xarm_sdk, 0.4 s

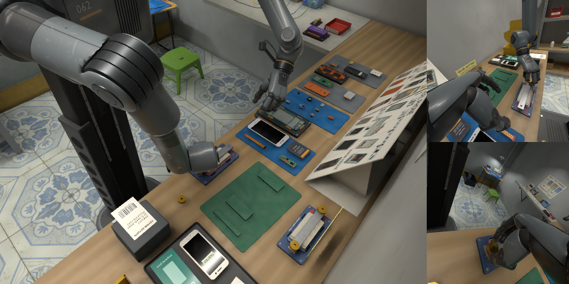R 350 33 59, -2 4 -100, -55 84 5, 32, tips 17 22 124, 26 70 124, 6 71 124, -13 40 67. L 429 266 185, -37 -28 -88, -61 79 0, 38, tips 17 -9 124, 27 -83 125, 6 -44 75, -13 -40 67. Base. Camera 682 -430 819, -35 57 -75, 84 54 2
right.set_servo_cartesian([349.8, 33.3, 59.0, 177.4, 0.3, -146.8])
right.set_gripper_position(283)
right.move_thumb(17.0, 22.2, 123.6)
right.move_index(25.6, 70.2, 124.4)
right.move_middle(5.6, 71.1, 124.3)
right.move_ring(-13.1, 40.2, 66.9)
left.set_servo_cartesian([429.1, 266.3, 185.4, 179.9, -28.0, -142.4])
left.set_gripper_position(334)
left.move_thumb(17.1, -9.1, 123.7)
left.move_index(26.9, -83.2, 124.9)
left.move_middle(5.6, -43.6, 74.5)
left.move_ring(-13.1, -40.3, 67.0)
base.move(0.0, 0.0, 0.0)

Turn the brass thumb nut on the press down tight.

right.set_servo_cartesian([349.9, 29.4, 58.6, 177.3, -0.1, -112.8])
right.set_gripper_position(275)
right.move_thumb(16.8, 22.9, 123.4)
right.move_index(25.5, 70.2, 124.5)
right.move_ring(-13.2, 40.6, 66.8)
left.set_servo_cartesian([429.2, 264.0, 186.7, 179.8, -27.9, -142.3])
left.move_thumb(17.2, -9.0, 123.7)
left.move_index(26.4, -83.4, 124.8)
left.move_middle(5.6, -44.0, 74.2)
left.move_ring(-13.1, -40.3, 67.1)
